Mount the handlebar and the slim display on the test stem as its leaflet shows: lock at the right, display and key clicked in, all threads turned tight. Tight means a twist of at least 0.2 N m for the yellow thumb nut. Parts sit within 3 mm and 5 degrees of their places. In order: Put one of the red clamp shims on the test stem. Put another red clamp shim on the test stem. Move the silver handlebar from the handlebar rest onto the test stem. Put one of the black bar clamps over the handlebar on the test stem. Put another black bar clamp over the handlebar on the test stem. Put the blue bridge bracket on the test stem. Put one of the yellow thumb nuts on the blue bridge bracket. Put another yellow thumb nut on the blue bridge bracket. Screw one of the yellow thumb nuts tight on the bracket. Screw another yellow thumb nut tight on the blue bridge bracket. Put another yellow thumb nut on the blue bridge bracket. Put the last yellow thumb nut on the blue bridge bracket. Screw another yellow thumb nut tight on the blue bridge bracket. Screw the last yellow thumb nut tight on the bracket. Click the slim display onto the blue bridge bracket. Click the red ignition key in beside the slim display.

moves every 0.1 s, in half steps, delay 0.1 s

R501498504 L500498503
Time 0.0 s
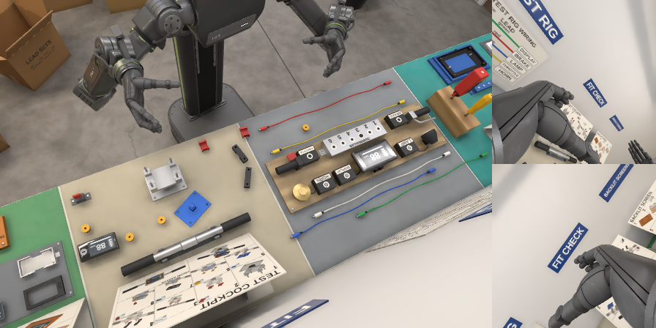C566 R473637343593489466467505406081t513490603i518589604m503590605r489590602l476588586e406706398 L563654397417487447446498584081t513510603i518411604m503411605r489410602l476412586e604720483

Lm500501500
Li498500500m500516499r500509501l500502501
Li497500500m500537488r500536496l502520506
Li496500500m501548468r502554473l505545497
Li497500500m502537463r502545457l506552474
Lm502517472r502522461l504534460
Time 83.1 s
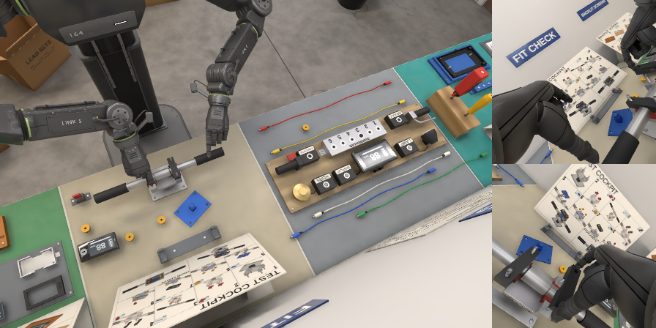C566 R449719337502600497542497409047t512498605i513577606m505538553r491536547l482535542e375642333 L495707357492588453504548588057t513508604i512414605m505464562r491466554l482468550e525679468

hold
hold
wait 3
R496498501
hold
hold
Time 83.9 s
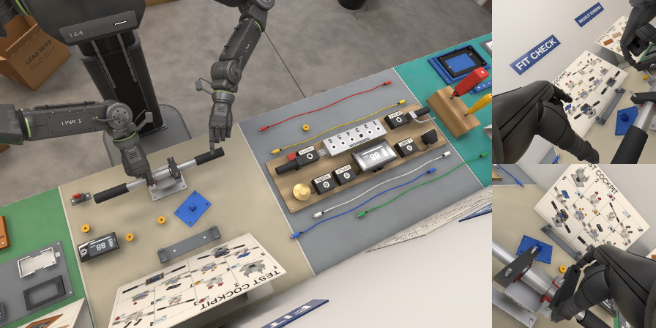C566 R448719337502600497542497409047t512498605i513577606m505538553r491536547l482535542e374642333 L497706357495587450508550586057t513508604i512414605m505464562r491466556l482468550e526676470

hold
R497500500
R496502498503502500500
R496504498
R496504498
R497504500
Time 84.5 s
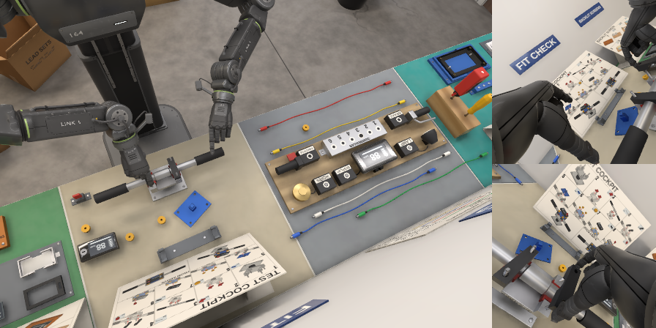C566 R448719336501600499541498409047t512498605i513577606m505538553r491536547l482535542e374643333 L497706357495587450508550586057t513508604i512414605m505464562r491466556l482468550e526676470

hold
R500502503
hold
hold
R497500502
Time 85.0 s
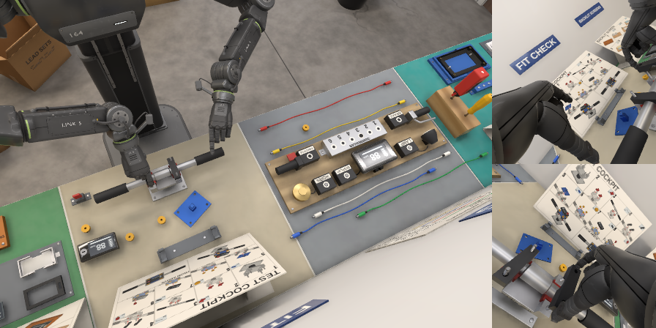C566 R448720336501600499541498409047t512498605i513577606m505538553r491536547l482535542e374643333 L497706357495587450508550586057t513508604i512414605m505464562r491466556l482468550e526676470

R497502502
R496504501
Rt503530500
hold
R498500501
hold
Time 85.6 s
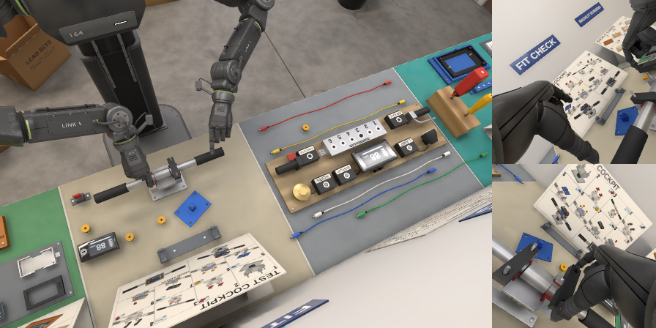C566 R448721336501600499541498409047t514498605i513577606m505538553r491536547l482535542e374644333 L497706357495587450508550586057t513508604i512414605m505464562r491466556l482468550e526676470

hold
R498510501
R498522501498500501500t500530500
R498532501
R498534501497500502500e515520504
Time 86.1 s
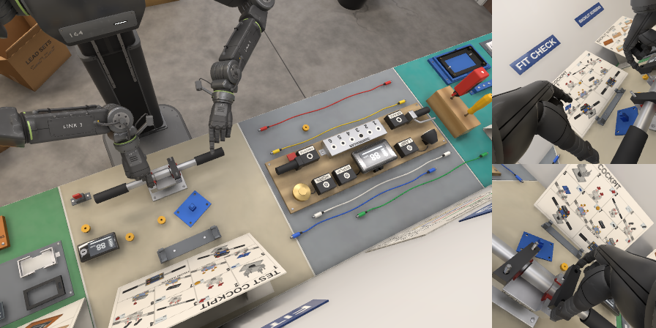C566 R448723336501600498541498409047t514498605i512577606m505538553r491536547l482535542e375645333 L497706357495587450508550586057t513508604i512414605m505464562r491466556l482468550e526676470

R497528502e511510502
R497518502e508506501
hold
hold
hold
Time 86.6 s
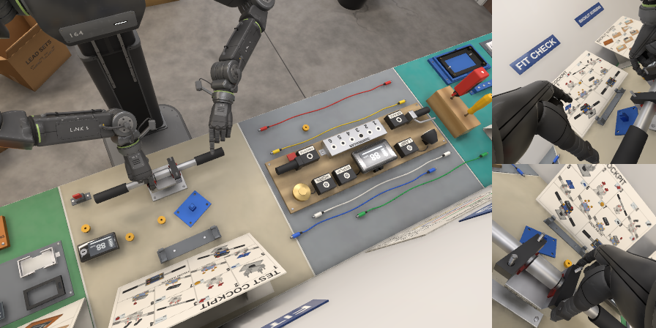C566 R448728336500600497541497409047t514498605i512577606m505538553r491536547l482535542e377648334 L497706357495587450508550586057t513508604i512414605m505464562r491466556l482468550e526676470

Rt499515502i501484500 L486520473509510491500t500492501i501506501
Rt499500500i500500501 L477542446519522485500t500487501i501511501
Rt500499500i500501500 L466556424525530480500t499487500i500511500
R497498500t501499500i500501500 L464560418526532477500t500490500
R494478499499498498500t501499500i500501500 L461560415527534476500t500491500i500506499
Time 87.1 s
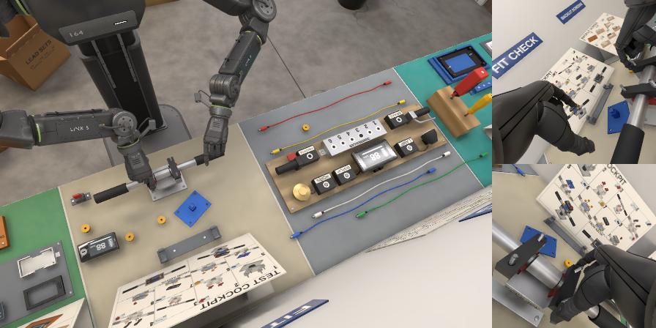C566 R448728336500600497541498409051t513495605i512579606m505538553r491536547l482535542e377648334 L493714348497592460522540589038t513495605i513426606m505464562r491466556l482468550e527678459

R488456496495494496500t500499500i500502500 L459560417527534476500i500510500
R469446487489486491500t500498499i500503500 L459560417527534476500t500496500i500510500
R449448479482476485500i500505499m500499503r500499502l500500501 L460560418527534476500t500498500i500505500
R433456474479468480500t499499500i500505499m500499506r500499503l501498504e388472500 L459560417526534477500t500498500i500503500
R427460473476466480500m500499507r501497504l500499503 L461560420526532477500t500497500
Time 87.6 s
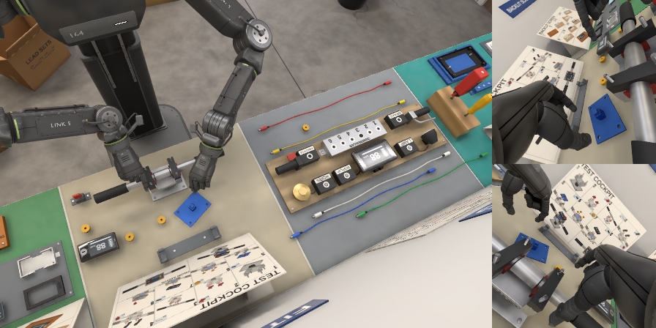C566 R443719333506599490549488414054t514493604i512583605m505537554r491535548l481535543e368643333 L486728330505598479550515585026t513488605i513436605m505464562r491466556l482468550e522678431

R426462471475466478500t499499500m500499506r500499505l501499505e355504523 L469558438519524482500t500496500
R427462473475466478500m500500504e347522539 L478552462511516488500t500494499i500507499r500500499
R426464471475466478500r500501503l501499503e345528554 L489534484505508494500t500498500i500501500r501500500
R426464471473466479500r500500502e355518565 L495516496i500499500
R432466472473466479500m500500501l500500501e374510568
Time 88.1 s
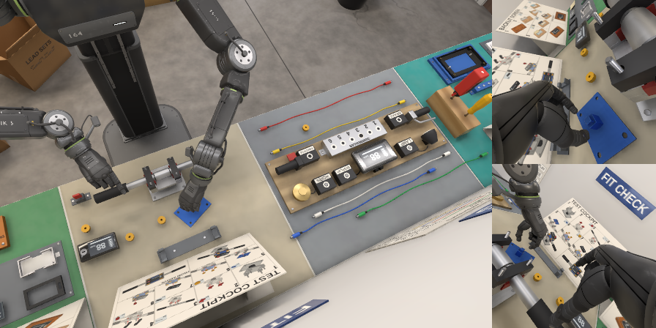C566 R428711326527594477565465433056t513492604i512586605m505536562r492534554l482533549e338643338 L481739320513599490563500578019t513483605i513440605m505464562r492466555l482468550e511678412

R438470475477470482500r500500501l500500501e399506565 L501500502
R457480484485478489500e433502547 Lr499500500
R477492492e466500524
Re492500506
R500498500
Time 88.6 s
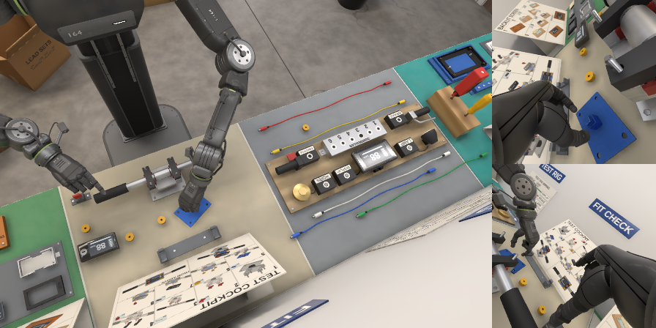C566 R418706322540587471571451450056t513492604i512586605m505536562r492534555l482533550e318645349 L481740320513599490562500578021t513484605i513437605m505464562r492466556l482468550e510678411

hold
hold
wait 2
R502500503
R503500505
hold
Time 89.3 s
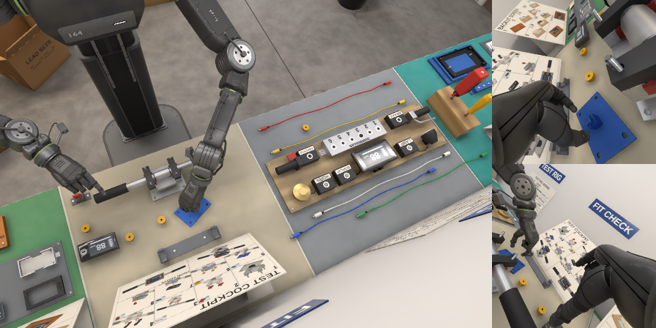C566 R418706321540587471571451450056t513492604i512586605m505536562r492534555l482533550e317644349 L481740320513599490562500578021t513484605i513437605m505464562r491466556l482468550e510678411

hold
hold
L500512503
L498524504
R501498502 L498532504
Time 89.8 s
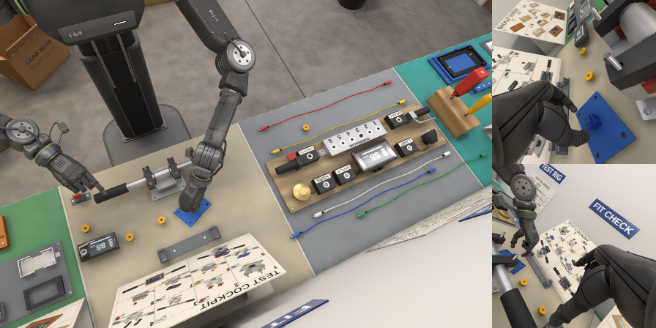C566 R419706322540587471571451450056t513492604i512586605m505536562r492534555l482533550e318645349 L481741320513599490562500578021t513484605i513437605m505464562r491466556l482468550e510678411

L498532504
L495528503
L495524503499500498500
L497516502
hold
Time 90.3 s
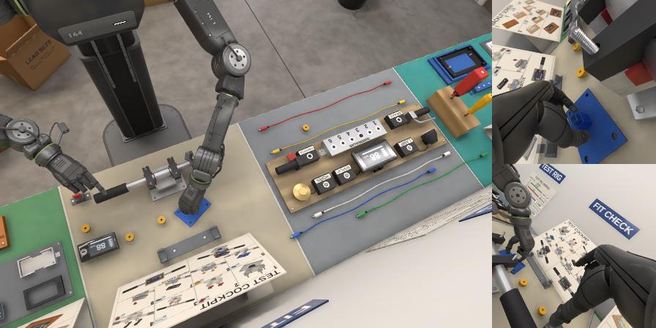C566 R419706322540587471571451450056t513492604i512586605m505536562r492534555l482533550e318645349 L480747320513599490563500578021t513484605i513437605m505464562r491466556l482468550e507681410

L500502503
hold
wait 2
Lt500496500i500503500
Lt500494500i500505500
Lt500494500i500505500
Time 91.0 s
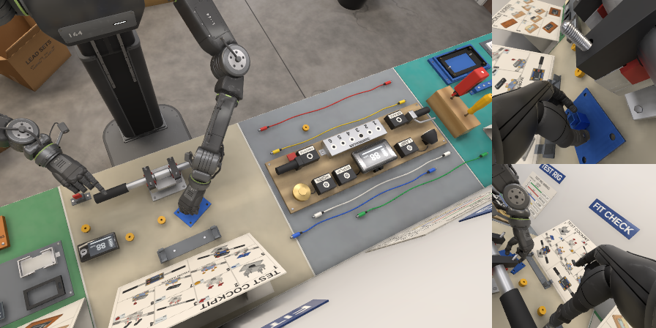C566 R419706322540587471571451450056t513492604i512586605m505536562r492534555l482533550e318645349 L480748320514599489563500578019t513482605i513439605m505464562r491466556l482468550e507682410

Lt500494500i500505500
Lt500495500i500505500
Lt500495500i500506500
Lt499494500i500506500
Lt499499500i500506500
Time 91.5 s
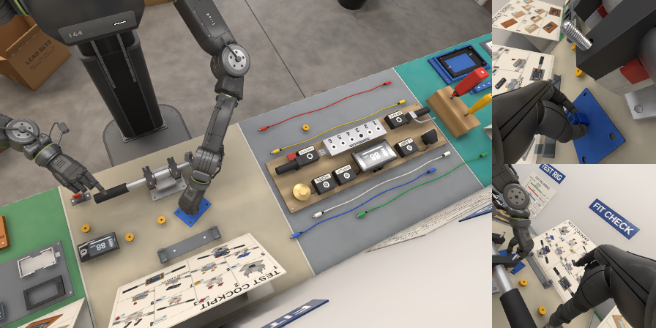C566 R419706322540587471571451450056t513492604i512586605m505536562r492534555l482533550e318645349 L480748320514599489563500578007t513475605i513446606m505464562r491466556l482468550e507682410

Lt500492498i501508498
Lt503478491i504520491m500500498r500500498l500499499
Lt504466483i506531483m500500497l500500498
Lt505464480i507533480r500500497l501500498
Li505534480m500500497l501500498
Lm500500497r500500498l501500498
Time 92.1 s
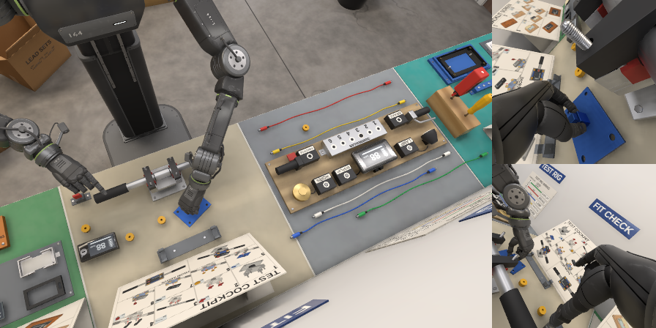C566 R419706322540587471571451450056t513492604i512586605m505536562r492534555l482533550e318645349 L480748320514599489562500578004t513472605i514448605m505464560r491466554l482467548e507682410

R500498503 Lr500500498l500500498
Lm500500497r500500498l500500498
hold
Lm500500497r500500498l500499498
L501494502
L501474502
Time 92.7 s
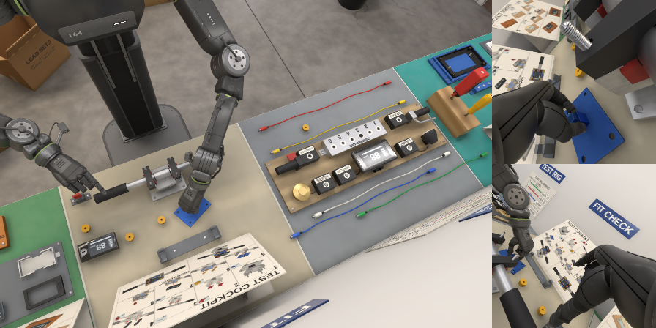C566 R419706322540587471571451450056t513492604i512586605m505536562r492534555l482533550e318644349 L480748320513599489563500578004t513472604i513448605m505463555r492467550l482467545e507682410

L500448503m500499499r500499498l500499499
L500416503
L498392504500502500500
L496374508500504500500e539448500
L490370514501506502500e537446501
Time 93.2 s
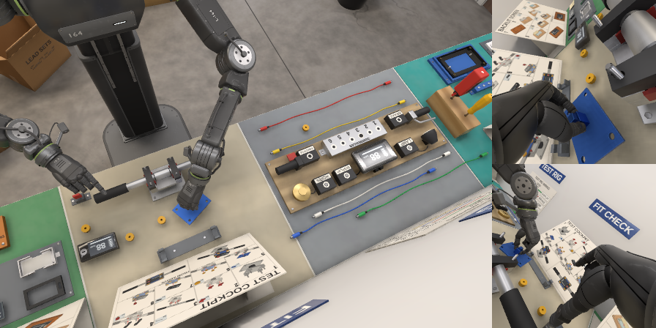C566 R419706322540587471571451450056t513492604i512586605m505536562r492534555l482533550e318645349 L480736320514598489563500578004t513472604i513448605m506463553r492466548l482466544e511678411

L472384529501516502500e532454504
L453408548501528502500e527466511
L435442565500538500500e520480511
L425472574501544502500
L421490579503546500500
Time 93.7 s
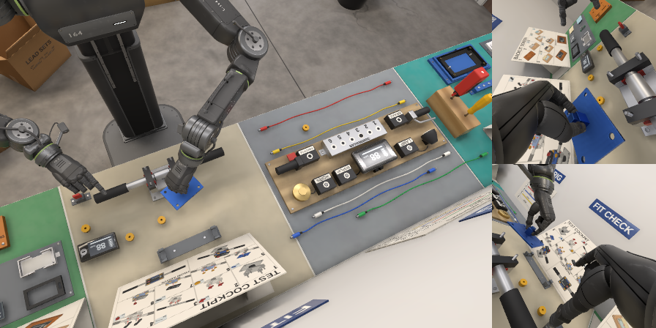C566 R419706322540587471571451450056t513492604i512586605m505536562r492534555l482533550e318644349 L473714326512598487573500568004t513472604i513448605m506462553r492466548l482466543e519669414

L423500578503546500500
L439512562501536502500
L459524543501526502500
L477522523
hold
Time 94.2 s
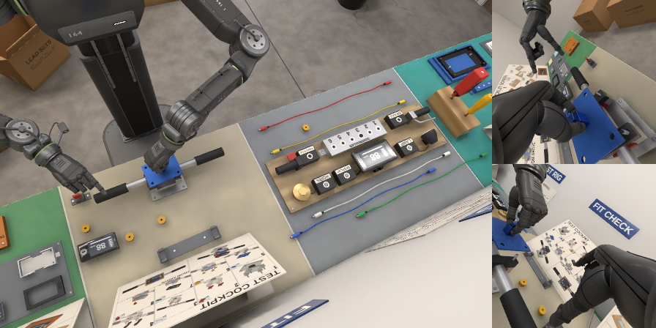C566 R419706322540587471571451450056t513492604i512586605m505536562r492534555l482533550e318645349 L458715340508598485590500545004t513472604i513448605m506462553r492466548l482466543e519670416

hold
hold
hold
hold
L502504503500502503500
L502508503499502506500
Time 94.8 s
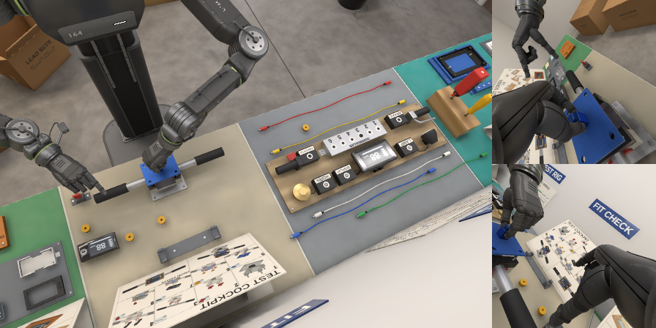C566 R419706322540587471571451450056t513492604i512586605m505536562r492534555l482533550e318645349 L457716341507599485591500542004t513472604i513448605m506462553r492466548l482466543e519671416

L502508503
L501506502
hold
L498502501500502500500
L500500503500500500500
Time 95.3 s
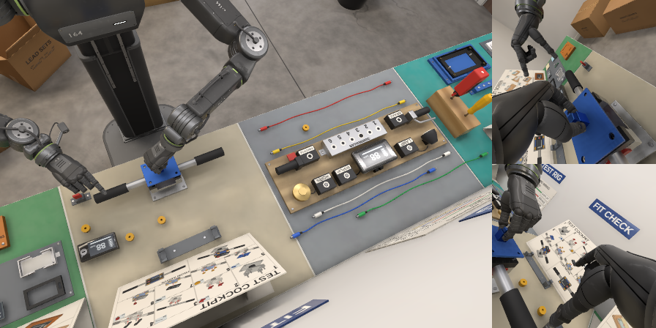C566 R419706322540587471571451450056t513492604i512586605m505536562r492534555l482533550e318645349 L457718341504599485591502541004t513472604i513448605m506462553r492466548l482466543e519672417

L498500504
hold
L501500504500502500500
L501502504
L501504502500500500500
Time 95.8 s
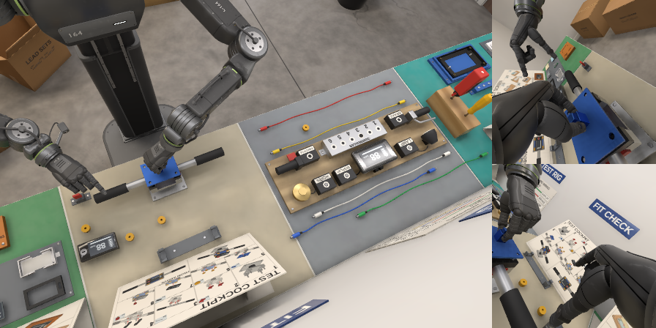C566 R419706322540587471571451450056t513492604i512586605m505536562r492534555l482533550e318645349 L457719341504599485591502541004t513472604i513448605m506462553r492466548l482466543e519673417

Lt506466482m500500499r500499499l500499499
hold
hold
L500504503499500498500
L500512503
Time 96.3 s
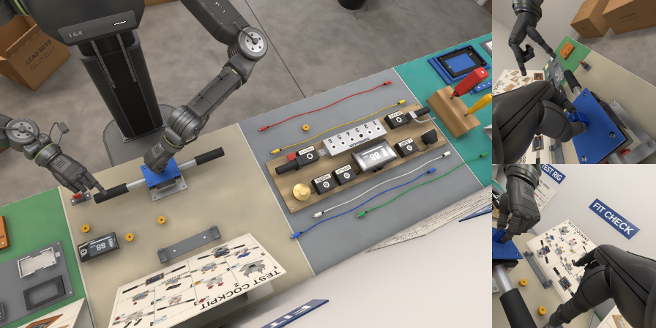C566 R419706322540587471571451450056t513492604i512586605m505536562r492534555l482533550e318645349 L457719341504599485591502541004t514472604i513448605m506462552r492465547l481465543e519673417

L500514503
L500512503
hold
hold
hold
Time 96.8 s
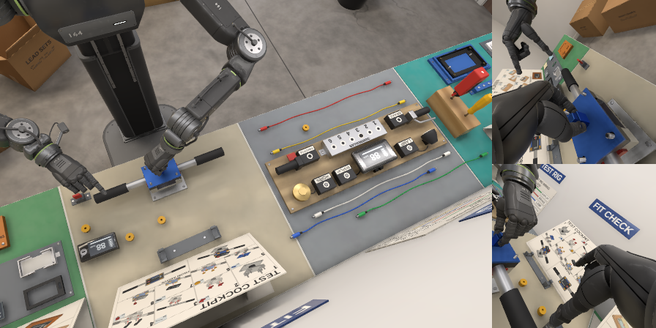C566 R419706322540587471571451450056t513492604i512586605m505536562r492534555l482533550e318645349 L457722341505599484591502541004t514472604i513448605m506462552r492465547l481465543e518674417

Re500510503
Re491526511
Re484538519
Re485542520
Re486544522
Re489544522
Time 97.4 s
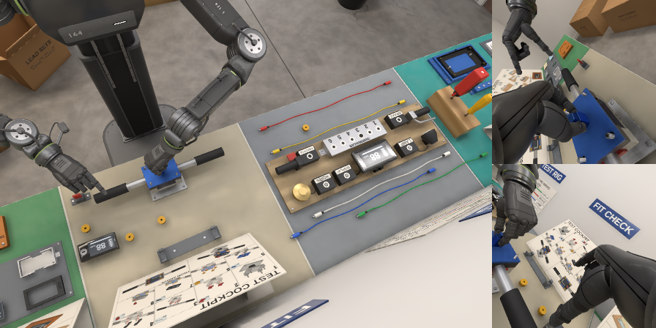C566 R419706322540587471572451450056t513492604i512586605m505536562r492534555l482533550e315650352 L457722341505599484591502541004t514472604i513448605m506462552r492465547l481465543e518674417

Re489542522
Re492542523
Re492542523
Re494544523
Re496546525
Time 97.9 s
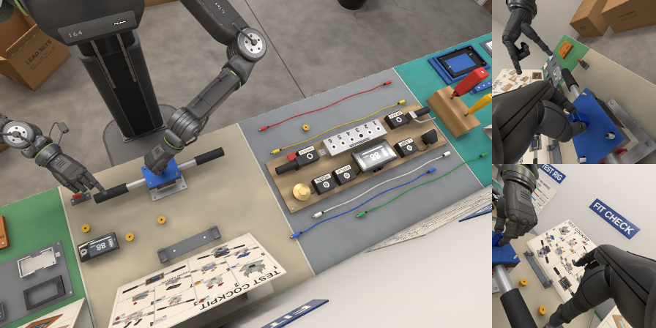C566 R419706322540587472572451450056t513492604i512586605m505536562r492534555l482533550e313659357 L457722341505599484591502541004t514472604i513448605m506462552r492465547l481465543e518674417

Re498546526
hold
hold
hold
hold
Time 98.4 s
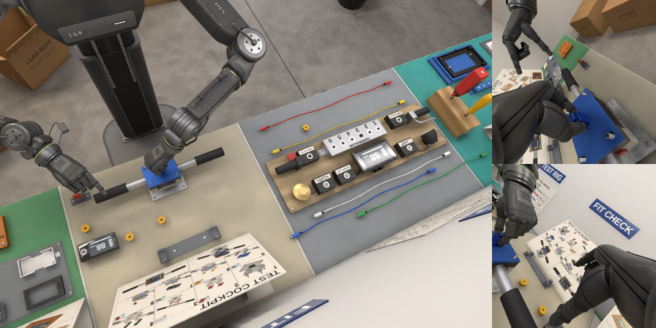C566 R419706322540587471572451450056t513492604i512586605m505536562r492534555l482533550e312666361 L457722341505599484591502541004t514472604i513448605m506462552r492465547l481465543e518674417

R498502501502502499500t500501500i500499500 Lt505467483i507533481r500499500
R487516492510510498500t500507500i500493500 Lt502483494i503517493
R473534479521518495500t500512500i500488500 Lt500501500i500500501r500501500
R463548472529524492500t500512500i500487500 Li500499500r500501500
R458554468531526493500t500512500i500487500 L501496502t500501500i499499500
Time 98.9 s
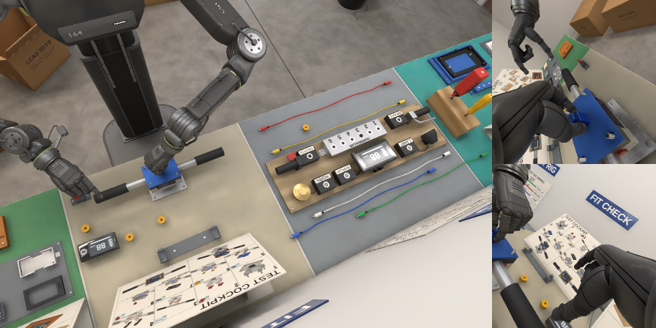C566 R416710319540588476567454442043t513501605i512577605m505536562r492534555l482533550e312666362 L457722341505599484591502541006t513474605i513447606m506463552r492465547l481465543e518674417

R458554468531528493500t500506500i500494500 L502480499501496502500t500501500i499499499
R458554468533528494500t500506500i500494500 L504464495502492503500t500503499i500497499
R459552470533528494500t500504500 L506462484507482510500t500510499i500491499m500500503r500501503l500501501
R458552468531528493500 L508474473512474514500t500514500i500488500m500501504l501502504
R458552468531528493500t500503500i500496500 L508486465515468519500t500510500i500491500m500500505r500501506l500501503
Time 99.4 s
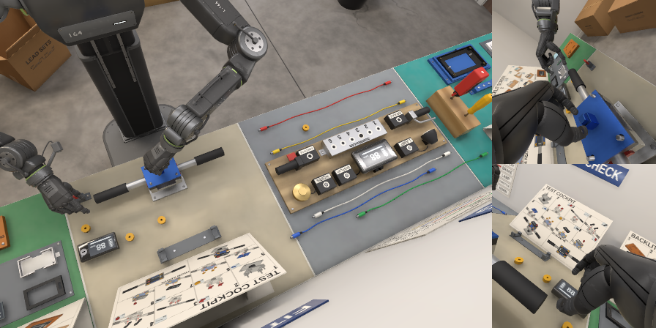C566 R407722312541591490551468420027t513511605i512566605m505536562r492534555l482533550e311668364 L458717339503599487588504547016t513480604i513441605m506463554r492466548l481465543e518672416

R458554468531528493500t501511498i502487498m500500498r500500498l500500498 L508494463514466520500t499505500i500496500m500500505l501501505
R458554468533526494500t500501500i500501500m500501500r500500501l500500501 L508500463514464520500m500500505l500501503
R458554468533526494500m500500501r500500501l500500501 L511504463514464520500m500500504r500500502l500501503
R458552468531528495500m500500501r500500501l500500501 L509508464515464521500m500500503r500500502
R461552471530526494500 L511512463514464520500l500500502
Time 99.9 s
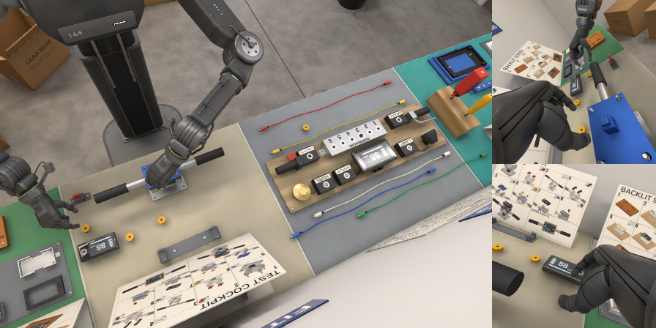C566 R398734305545589504532488406023t513515604i513564605m505537562r492534556l482533550e312669363 L459717331490599498572509569026t512487604i513434605m506463561r492467554l482467549e515674413

R468552478522520497500 L509520464514464520500e484508487
R479548488513512498500t500499500 L512526465514464520500
R489532495507508500500 L512532465512464521500
L510538466514464520500
R501504502500502500500 L510546466514462520500
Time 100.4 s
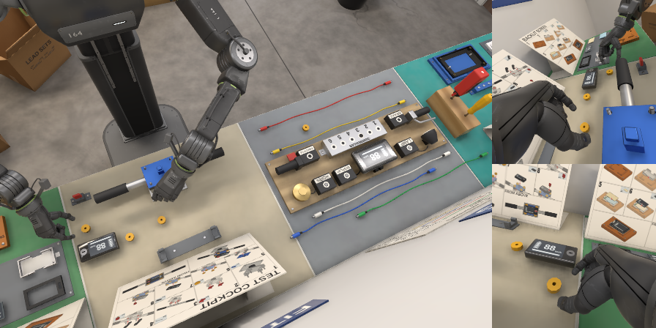C566 R393744301548587510520501402025t512513604i512566605m505536562r492534556l482533550e315671362 L461722323474596504549510587026t512487604i513434605m506463562r492467555l482467550e511676410

L509552464514462520500
L509556464513464518500
L509558464513464518500
L510560466514464520500
L510560466513464518500
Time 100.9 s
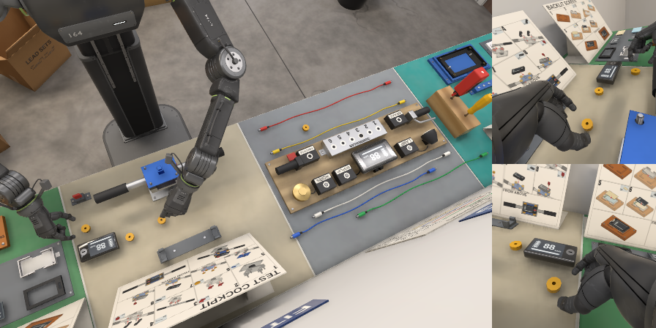C566 R393745301548587510519500402026t512513604i512566605m505536562r492534556l482533550e315672362 L462733314458591505523505597026t512487604i513434605m506463562r492467555l482467550e504681407

L507560475509472513500
L504554485506482508500
L504536495
hold
hold
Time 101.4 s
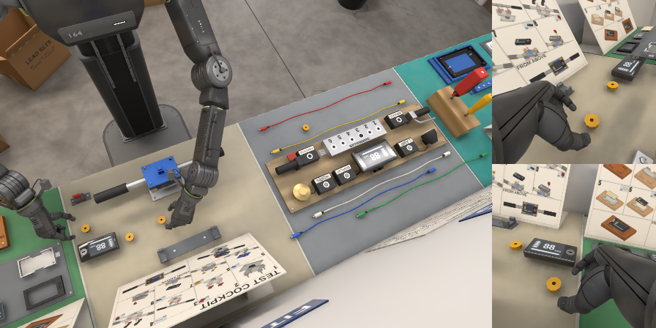C566 R393745301548587510519500402026t512513604i512566605m505536562r492534556l482533550e315672362 L463744310450586504507500600026t512487604i513434605m506463562r492467555l482467550e494685402

hold
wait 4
L501496504
hold
hold
hold
